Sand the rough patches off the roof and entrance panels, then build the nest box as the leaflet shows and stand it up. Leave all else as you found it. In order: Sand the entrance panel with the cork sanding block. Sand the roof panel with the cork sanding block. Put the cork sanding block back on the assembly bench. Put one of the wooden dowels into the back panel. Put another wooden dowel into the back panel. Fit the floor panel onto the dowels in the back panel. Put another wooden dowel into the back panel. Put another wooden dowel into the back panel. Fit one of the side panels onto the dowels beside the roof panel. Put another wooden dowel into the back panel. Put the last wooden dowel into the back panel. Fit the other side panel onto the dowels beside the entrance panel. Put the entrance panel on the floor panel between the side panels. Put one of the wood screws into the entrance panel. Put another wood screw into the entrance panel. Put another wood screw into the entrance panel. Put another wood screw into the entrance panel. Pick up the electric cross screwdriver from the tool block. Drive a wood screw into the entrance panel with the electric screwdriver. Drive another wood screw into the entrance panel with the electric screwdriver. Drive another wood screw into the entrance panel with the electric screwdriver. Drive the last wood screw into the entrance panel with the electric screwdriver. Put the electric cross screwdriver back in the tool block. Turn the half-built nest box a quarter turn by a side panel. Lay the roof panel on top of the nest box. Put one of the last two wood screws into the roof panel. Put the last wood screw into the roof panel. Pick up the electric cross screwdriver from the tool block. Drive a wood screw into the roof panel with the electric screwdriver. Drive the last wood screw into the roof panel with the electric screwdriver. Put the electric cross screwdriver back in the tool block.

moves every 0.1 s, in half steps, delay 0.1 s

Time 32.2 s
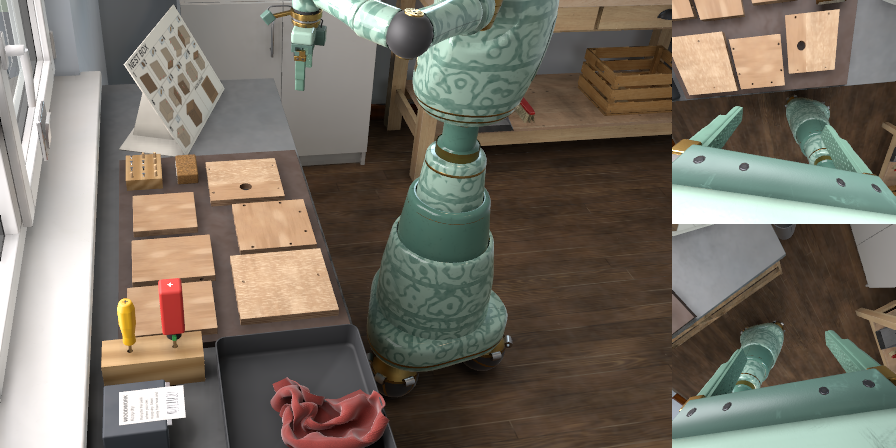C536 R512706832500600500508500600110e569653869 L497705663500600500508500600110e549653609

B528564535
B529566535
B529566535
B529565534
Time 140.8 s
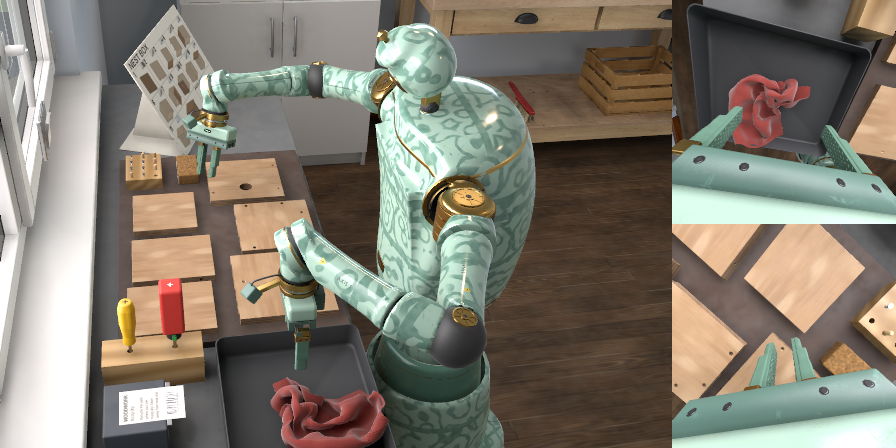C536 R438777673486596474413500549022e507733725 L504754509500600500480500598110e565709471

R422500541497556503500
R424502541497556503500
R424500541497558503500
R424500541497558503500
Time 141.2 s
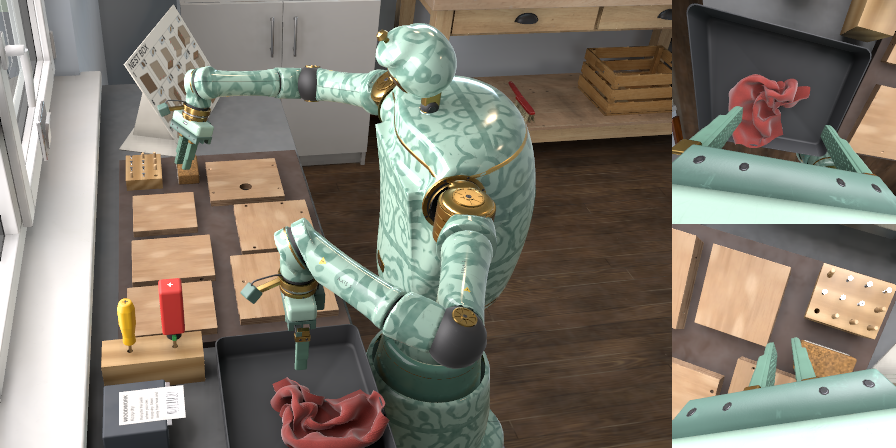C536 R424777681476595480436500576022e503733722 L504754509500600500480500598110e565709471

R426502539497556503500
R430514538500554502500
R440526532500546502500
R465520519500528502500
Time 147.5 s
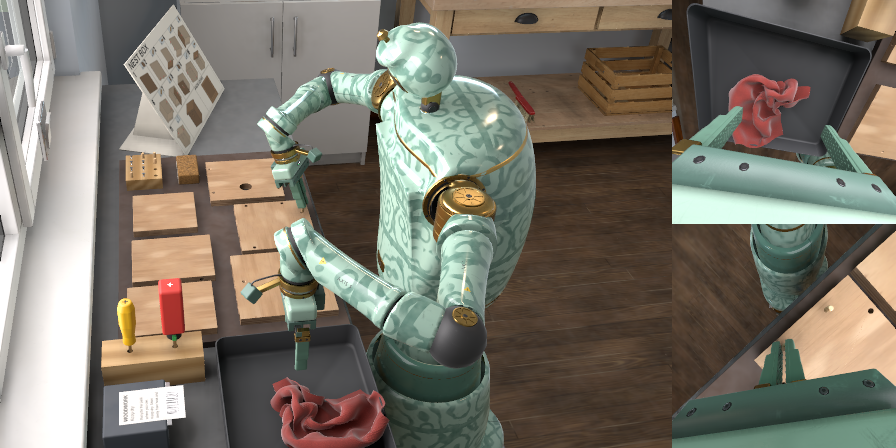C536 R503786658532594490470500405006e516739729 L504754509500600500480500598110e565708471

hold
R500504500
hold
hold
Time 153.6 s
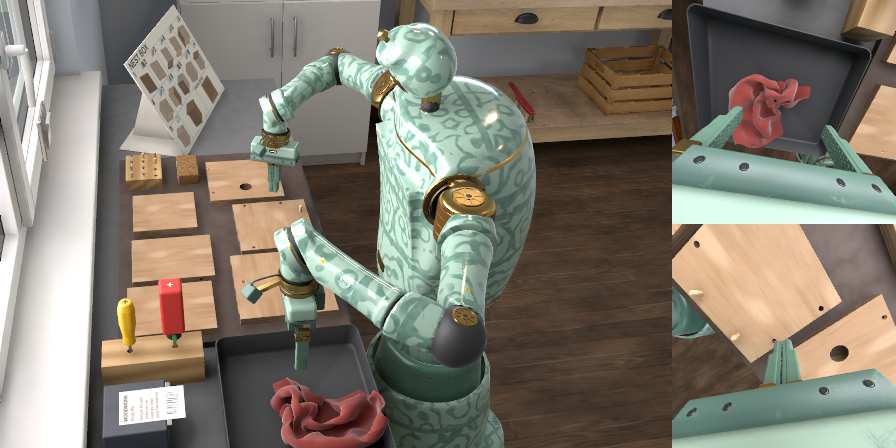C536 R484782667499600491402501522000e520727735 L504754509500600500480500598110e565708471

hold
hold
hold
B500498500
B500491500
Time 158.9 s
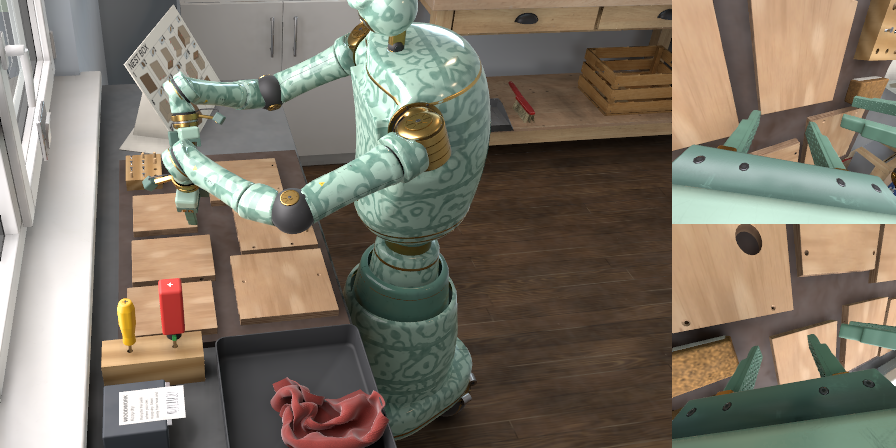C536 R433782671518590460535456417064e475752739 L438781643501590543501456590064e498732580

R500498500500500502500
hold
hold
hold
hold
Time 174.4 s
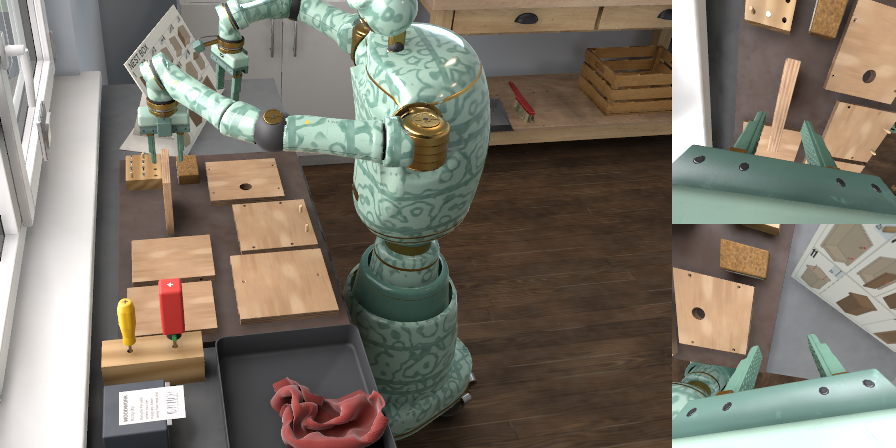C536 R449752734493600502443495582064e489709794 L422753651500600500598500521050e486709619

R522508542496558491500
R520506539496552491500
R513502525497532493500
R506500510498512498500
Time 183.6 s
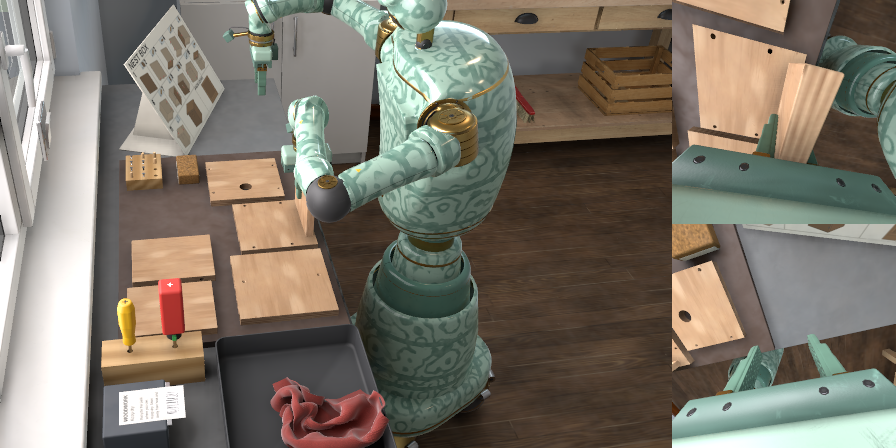C536 R469754748500600500481500598064e512708805 L503772649500600499597500523018e515723578

L503528495486500497500
L503528495490500498500
L502528498502500500500
L502528500516500503500
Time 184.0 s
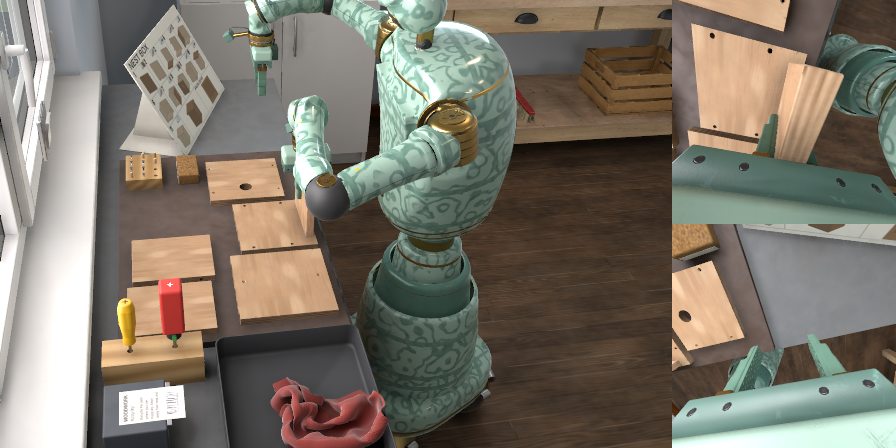C536 R469754748500600500481500598064e512708805 L503772649500600500597500523018e516723578

L502526502516500503500
hold
L502526502506500501500
L502526500498500500500
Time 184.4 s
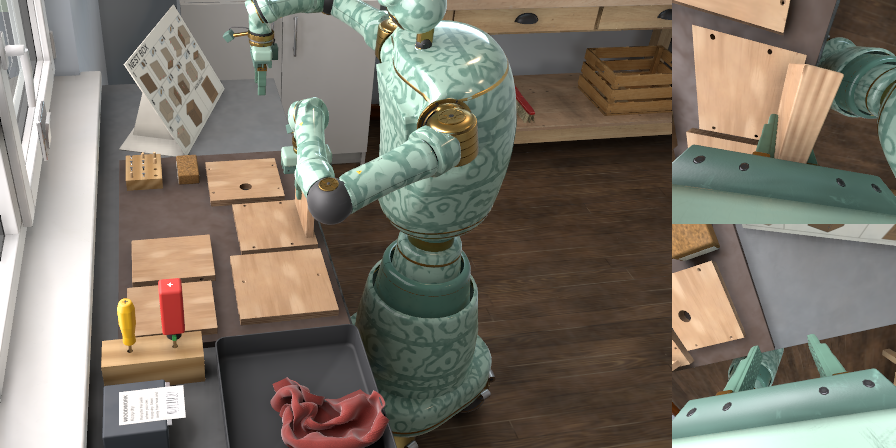C536 R469754748500600500481500598064e512708805 L503772649500600501597500523018e516724577

hold
L502524498
hold
hold
hold
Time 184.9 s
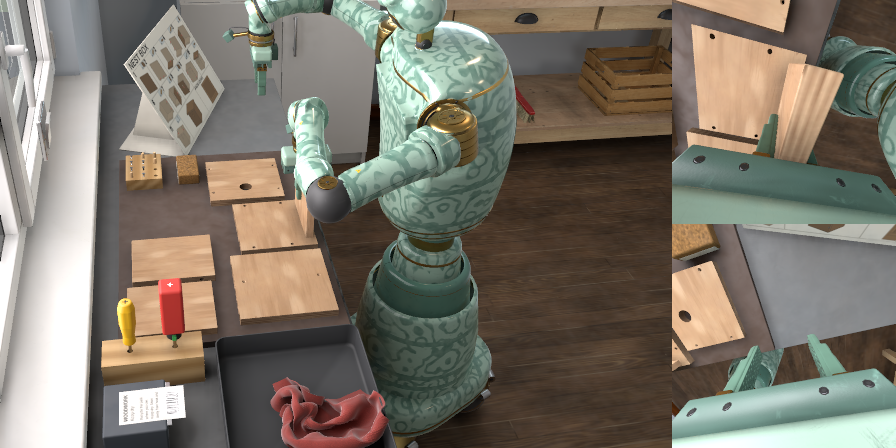C536 R469754748500600500481500598064e512708805 L503772649500600500597500523018e516723578

L503526497492500498500
L503528495486500497500
L503528495484500497500
L503528495488500497500
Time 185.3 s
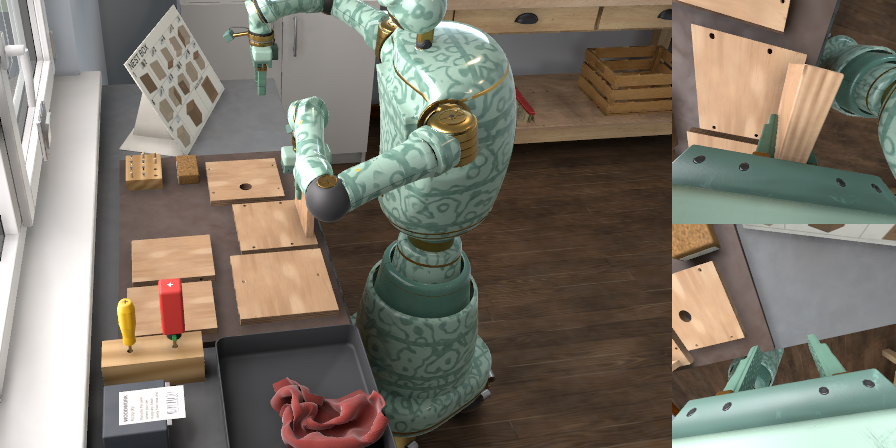C536 R469754747500600500481500598064e512708805 L503772649500600500597500523018e515723578

L502530498502500500500e509536498
L502528500514500503500
L498500500500500500500
L498498500
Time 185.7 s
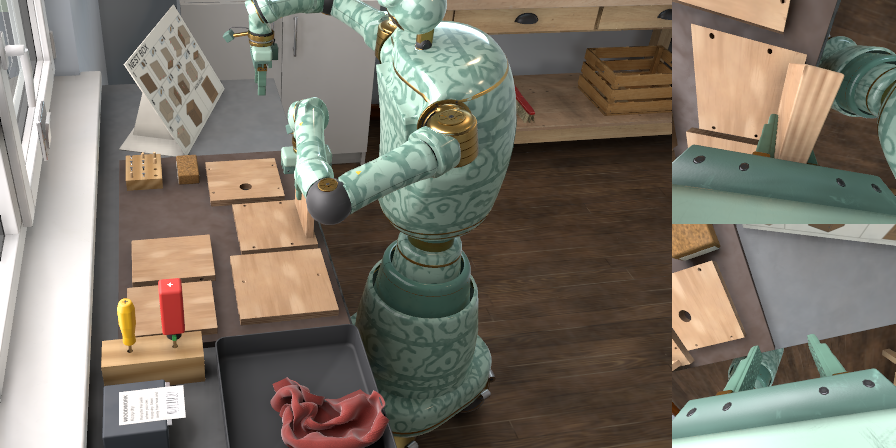C536 R469754748500600500481500598064e512708805 L503772649500600501597500523018e515724578

hold
hold
hold
hold
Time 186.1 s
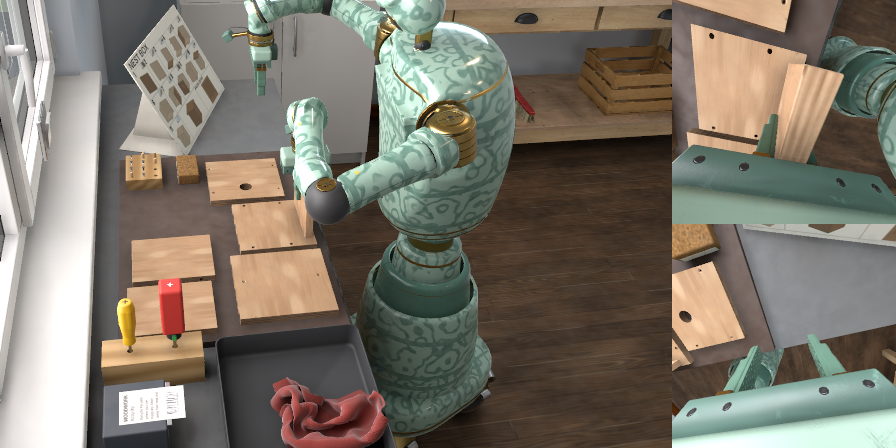C536 R469754747500600500481500598064e512708805 L503772649500600500597500523018e516724578

L502500500498500500500
L503514497490500498500
L505526495484500497500
L506528493484502497500
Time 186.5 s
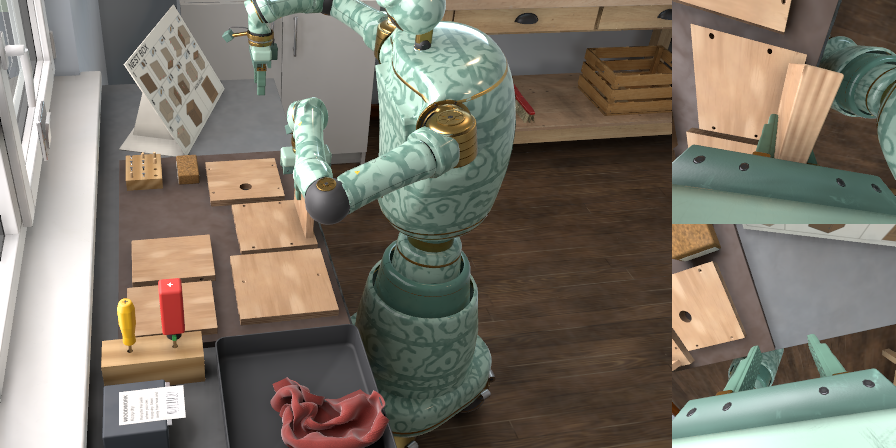C536 R469754747500600500481500598064e512708805 L503772649500600500597500523018e515723578

L506528493488502497500
L505528497500502498500
L504528501514500503500
L504528501516500503500
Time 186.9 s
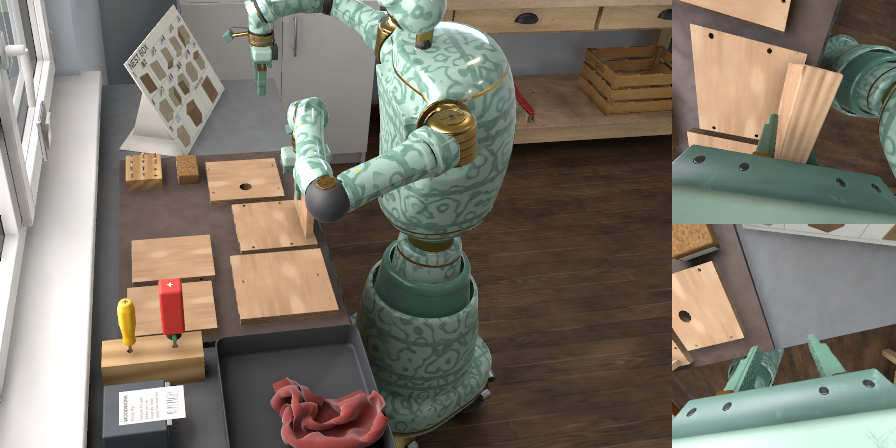C536 R469754748500600500481500598064e512708805 L503773649500600500597500523018e516724577

L502528500512500503500
L504528501504500501500
L504528499498500500500
L504528499498500500500
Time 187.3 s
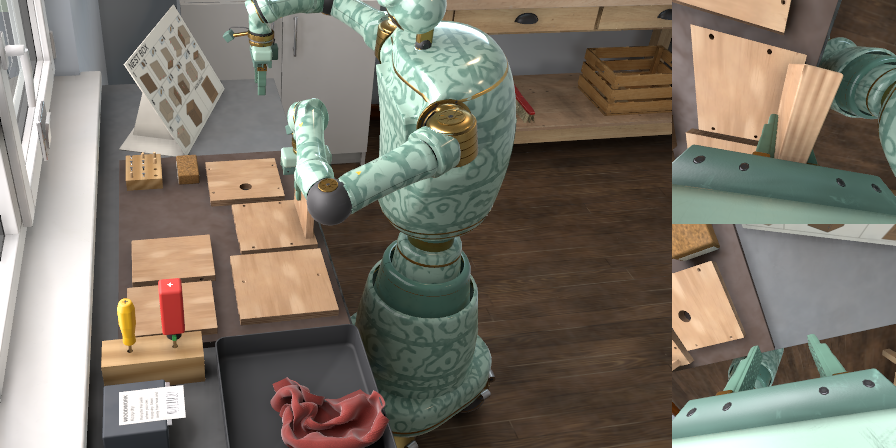C536 R469754748500600500481500598064e512708805 L503773649500600501597500523018e516724578

hold
L505526497
hold
hold
L505528495491500496500
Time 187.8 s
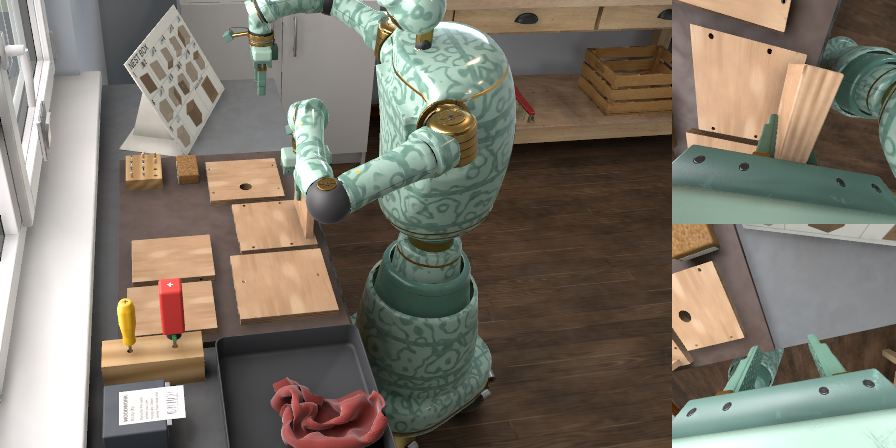C536 R469754748500600500481500598064e512708805 L503773649500600500597500523018e516724578

L505528495485502495500
L506528493484502497500
L506528493486502497500
L505528497500500500500
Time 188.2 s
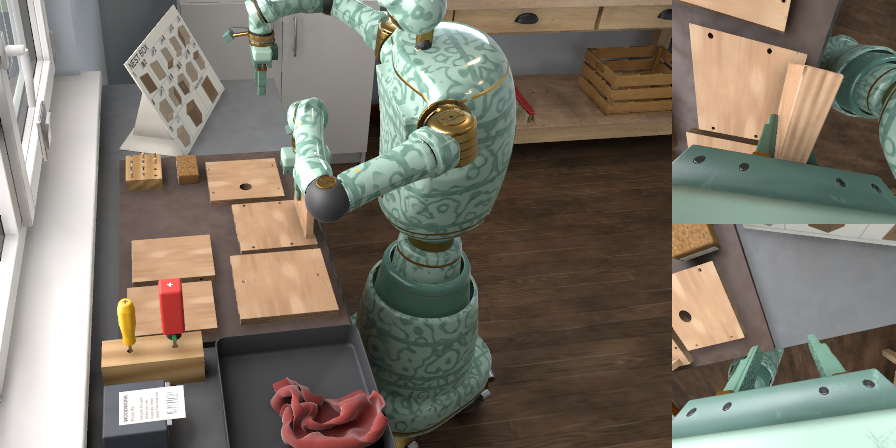C536 R469754748500600500481500598064e512708805 L503773649500600499597500523018e515723578

L504528501514502503500e529552482
L502528500516500503500e531554480
L504528501512500503500
L504528501506502501500
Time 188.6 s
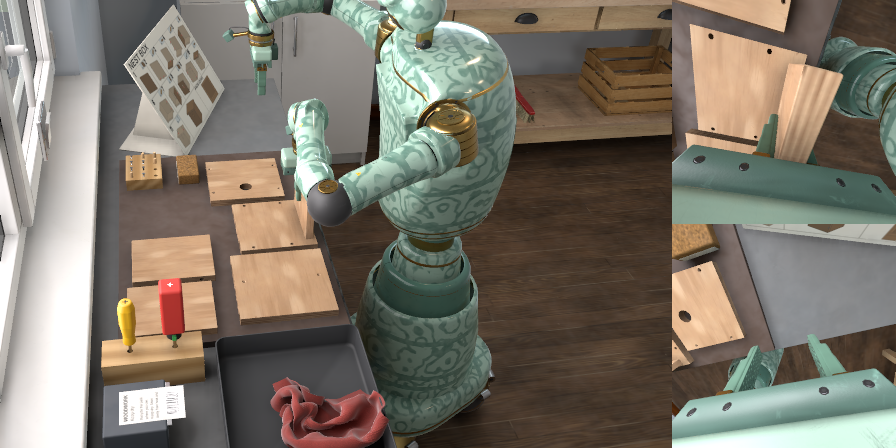C536 R469754748500600500481500598064e512708805 L503773649500600501597500523018e516725577

L504528499498502500500
hold
hold
hold
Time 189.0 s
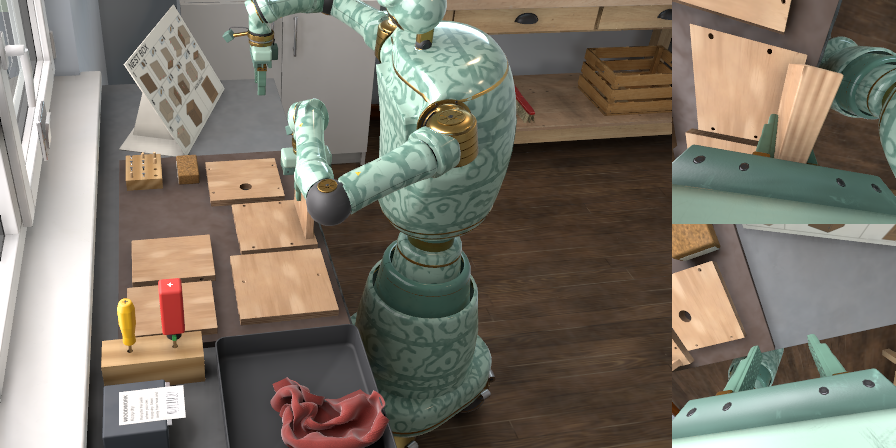C536 R469754748500600500481500598064e512708805 L503773649500600500597500523018e516725578

L503528497498500500500
L505528497494500499500
L505528495486500497500
L506528493485500495500
L504528493485500495500
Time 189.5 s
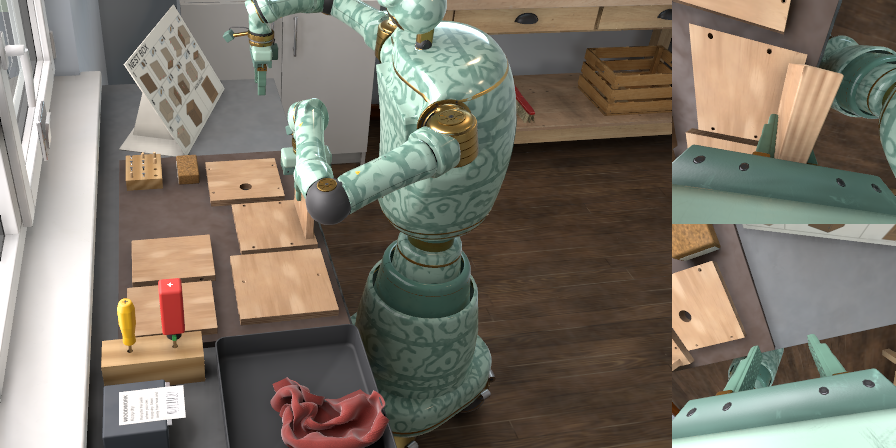C536 R469754747500600500481500598064e512708805 L503773649500600500597500523018e515724578

L505528495492500498500
L504528499508500502500
L504528501516500503500
hold
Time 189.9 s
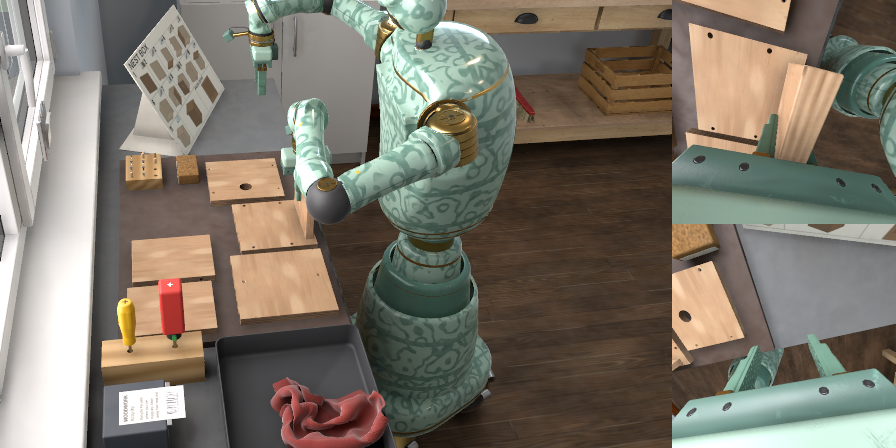C536 R469754748500600500481500598064e512708805 L503773649500600501597500523018e516725577

L504528501510502502500
L504528499502502500500
L502528498498500500500
L503528497498500500500
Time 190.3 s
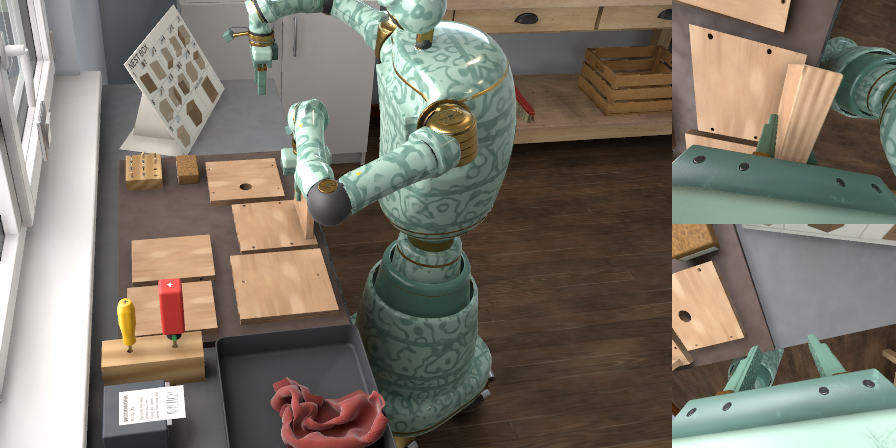C536 R469754748500600500481500598064e512708805 L503773649500600500597500523018e516724578

hold
hold
L505528497498500500500
L505528495490500498500
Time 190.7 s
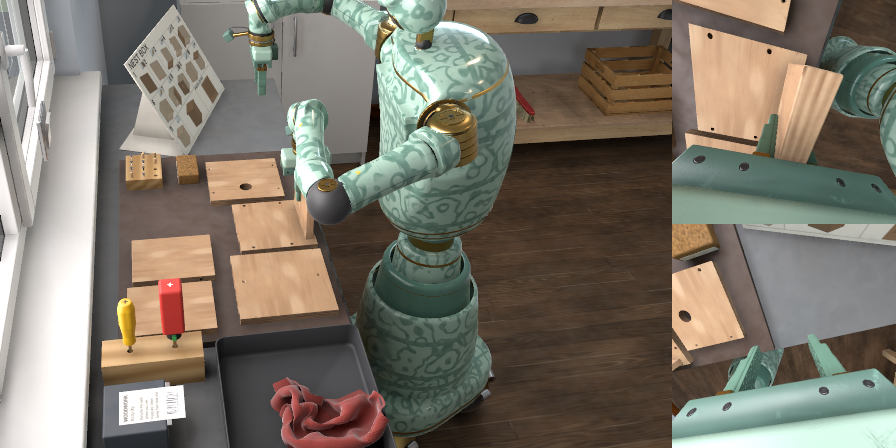C536 R469754748500600500481500598064e512708805 L503773649500600500597500523018e516724578

L506530493484500497500
hold
hold
L505530497500502498500e511532498
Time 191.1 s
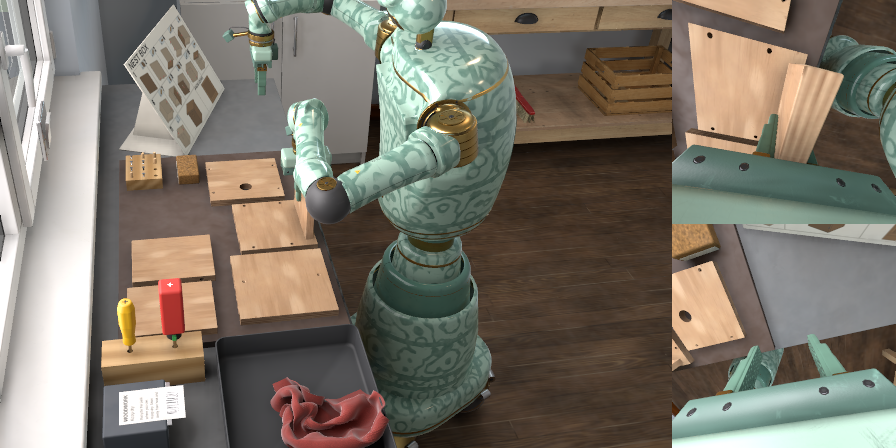C536 R469754748500600500481500598064e512708805 L503773649500600500597500523018e515724578

L502530500514502503500
L504530501516500503500
L502528500512500503500
L504528501506502501500
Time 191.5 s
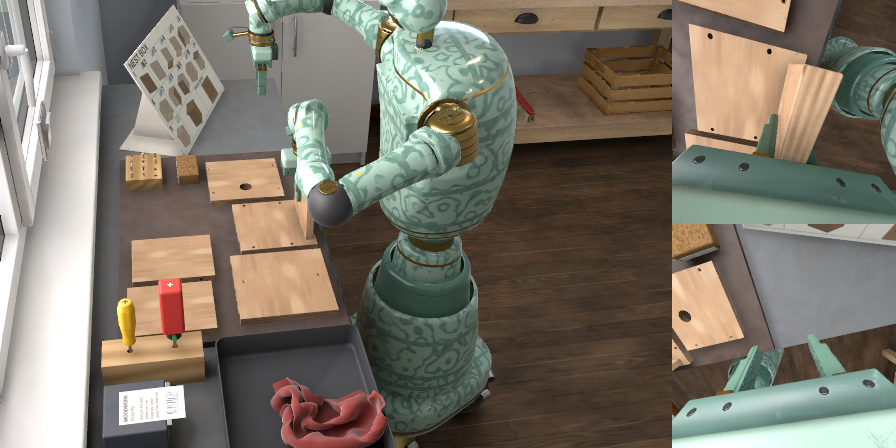C536 R469754748500600500481500598064e512708805 L503773649500600501597500523018e517726577

L504528499498500500500
hold
L503528497498502500500
hold
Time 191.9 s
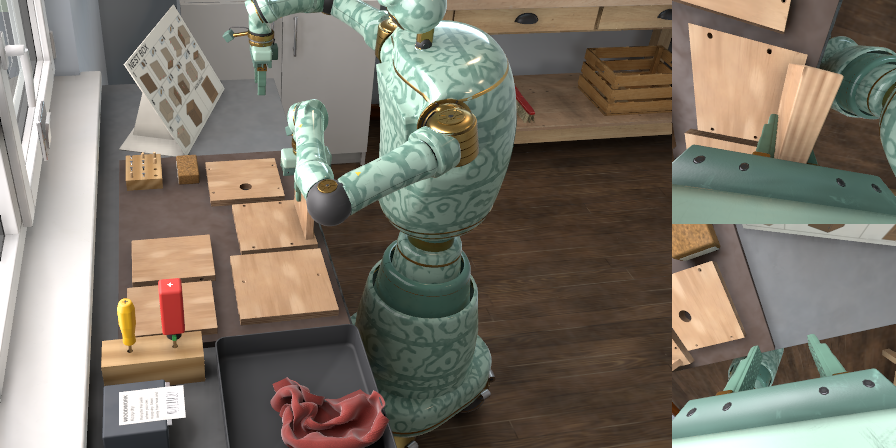C536 R469754748500600500481500598064e512708805 L503774649500600500597500523018e516725578

hold
hold
L505528495490500498500
L506530493484500497500
hold
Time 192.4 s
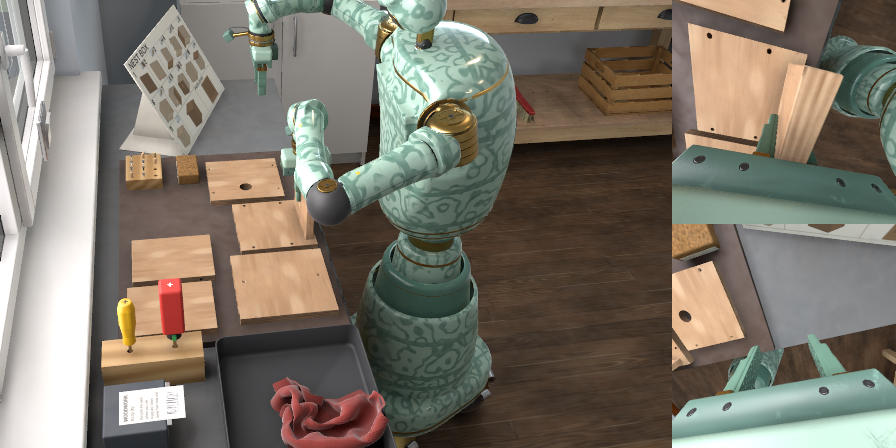C536 R469754747500600500481500598064e512708805 L503774649500600500597500523018e516725578

hold
L505530497500502500500
L502530500512502503500
L502530500514500503500
hold
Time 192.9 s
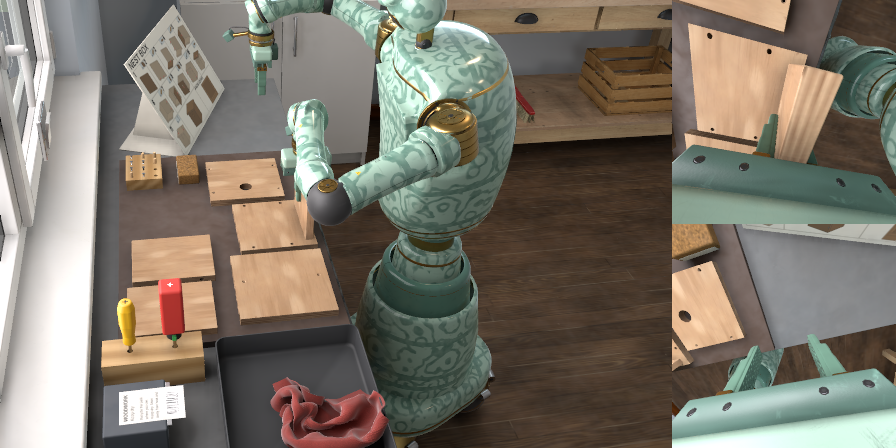C536 R469754748500600500481500598064e512708805 L503774649500600501597500523018e516725578

L504530499506500501500
L505530497500502500500
L503530497498500500500
hold
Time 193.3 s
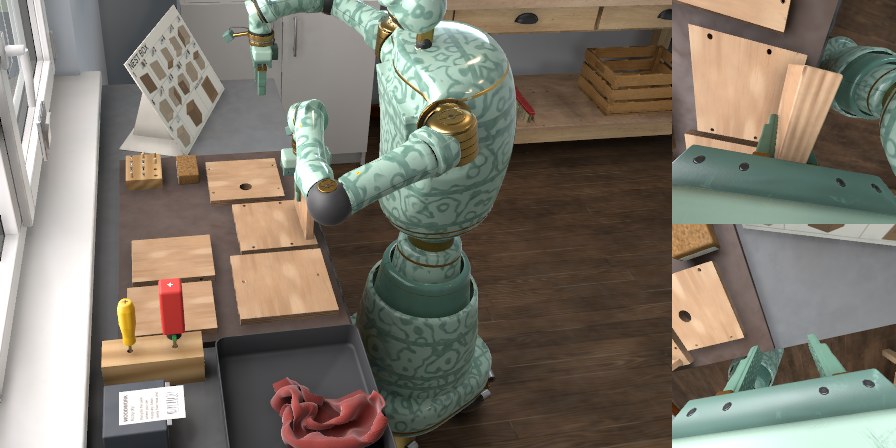C536 R469754748500600500481500598064e512708805 L503774649500600501597500523018e516725578

hold
hold
hold
L503516497498500500526e502518500
L502500498
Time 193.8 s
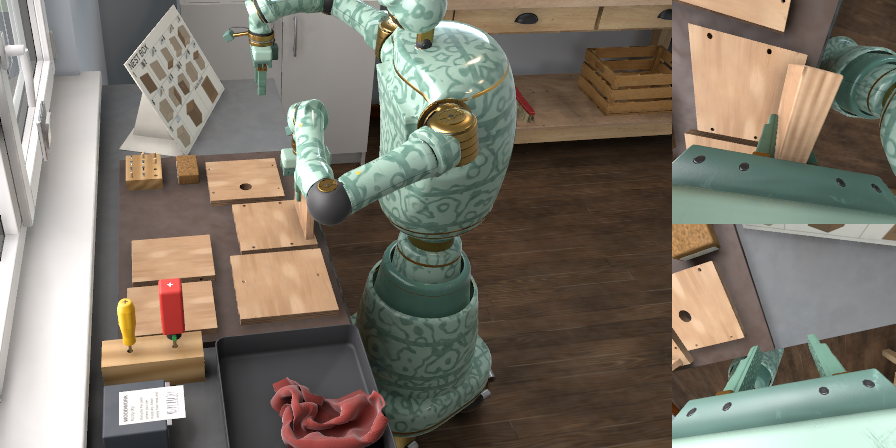C536 R469754748500600500481500598064e512708805 L503774649500600500597500523018e516725578

L502492500
L502480500
L502444500
L500410500
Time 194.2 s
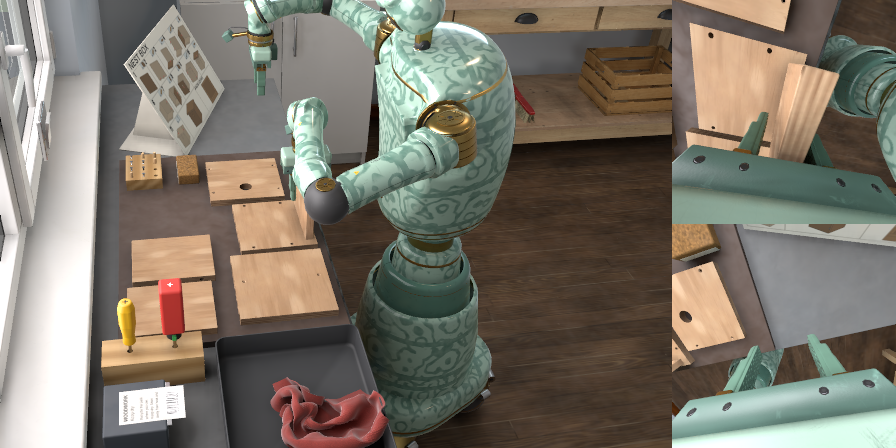C536 R469754747500600500481500598064e512708805 L503771649501600500597500523044e515720578

L500392500e494412501
L502398500
L502434502
L502474502
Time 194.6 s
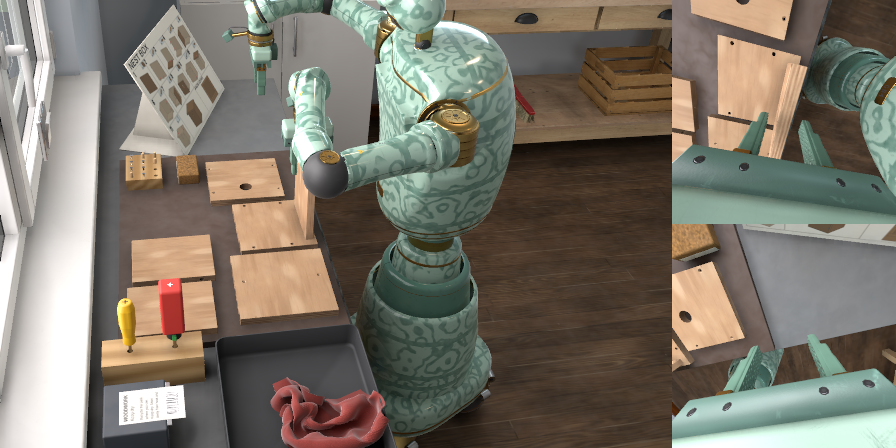C536 R469754747500600500481500598064e512707805 L503750649500600500597500523044e514704578

L500498500
hold
hold
hold
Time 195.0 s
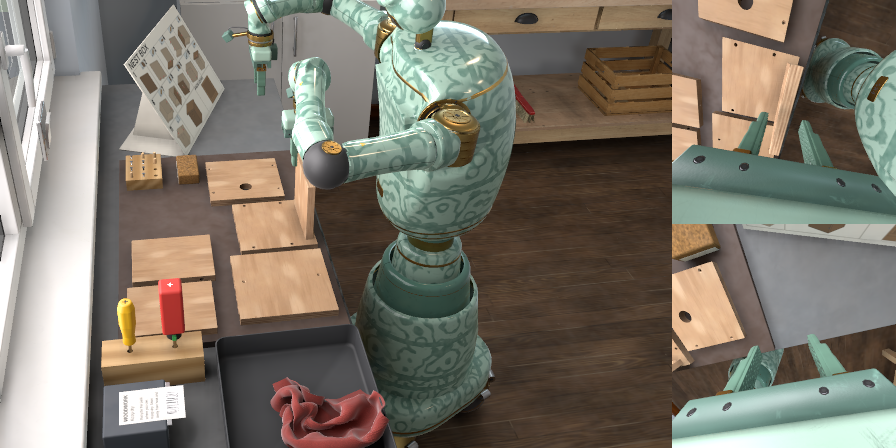C536 R469754747500600500481500598064e512707805 L503749649500600499597500523044e514704579

hold
L500502498
hold
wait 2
L500476500
